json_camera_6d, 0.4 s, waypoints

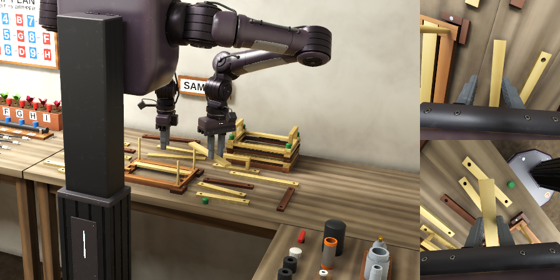R 18 43 1684, -4 94 33, -84 15 -52, 23. L -165 15 1980, -4 94 33, 14 -32 94, 42. Base. Camera 1535, 4 -94 -33
{"right": {"position": [0.018, 0.043, 1.684], "rotation": [0.538, 0.298, -0.788, -0.842, 0.151, -0.518], "gripper": 0.023}, "left": {"position": [-0.165, 0.015, 1.980], "rotation": [-0.990, -0.084, 0.115, 0.137, -0.320, 0.938], "gripper": 0.042}, "base": [0.000, 0.000, 0.000]}

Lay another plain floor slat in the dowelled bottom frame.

{"right": {"position": [-0.094, 0.027, 1.727], "rotation": [0.904, 0.180, -0.388, -0.426, 0.282, -0.860], "gripper": 0.000}, "left": {"position": [-0.161, 0.022, 1.998], "rotation": [-0.993, -0.076, 0.094, 0.114, -0.329, 0.938], "gripper": 0.042}, "base": [0.000, 0.000, 0.000]}
